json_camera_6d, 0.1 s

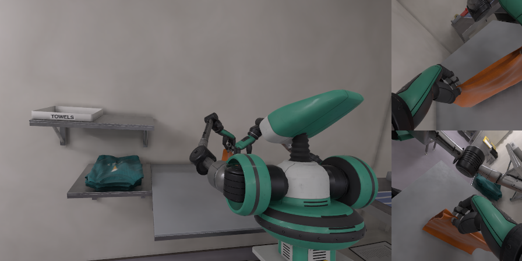R 236 161 1065, 2 98 19, -97 6 -22, 2, tips 18 43 122, 23 60 126, 4 60 125, -12 54 122, -28 56 109. L 196 120 1265, 1 98 21, -98 6 -21, 1, tips 16 -44 122, 20 -62 126, 4 -58 125, -13 -54 122, -27 -55 109. Base. Camera 1354, 9 -98 -19
{"right": {"position": [0.236, 0.161, 1.065], "rotation": [0.224, 0.181, -0.958, -0.974, 0.058, -0.217], "gripper": 0.002, "thumb": [0.018, 0.043, 0.122], "index": [0.023, 0.060, 0.126], "middle": [0.004, 0.060, 0.125], "ring": [-0.012, 0.054, 0.122], "little": [-0.028, 0.056, 0.109]}, "left": {"position": [0.196, 0.120, 1.265], "rotation": [0.214, 0.200, -0.956, -0.977, 0.057, -0.207], "gripper": 0.001, "thumb": [0.016, -0.044, 0.122], "index": [0.020, -0.062, 0.126], "middle": [0.004, -0.058, 0.125], "ring": [-0.013, -0.054, 0.122], "little": [-0.027, -0.055, 0.109]}, "base": [0.000, 0.000, 0.000]}

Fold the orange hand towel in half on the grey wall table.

{"right": {"position": [0.216, 0.171, 1.061], "rotation": [0.224, 0.183, -0.957, -0.973, 0.092, -0.210], "gripper": 0.000, "thumb": [0.020, 0.069, 0.109], "index": [0.020, 0.042, 0.118], "middle": [0.004, 0.050, 0.121], "ring": [-0.012, 0.054, 0.122], "little": [-0.028, 0.056, 0.109]}, "left": {"position": [0.175, 0.130, 1.263], "rotation": [0.214, 0.202, -0.956, -0.976, 0.092, -0.199], "gripper": 0.000, "thumb": [0.019, -0.068, 0.109], "index": [0.020, -0.041, 0.118], "middle": [0.005, -0.050, 0.121], "ring": [-0.013, -0.054, 0.122], "little": [-0.027, -0.055, 0.109]}, "base": [0.000, 0.000, 0.000]}
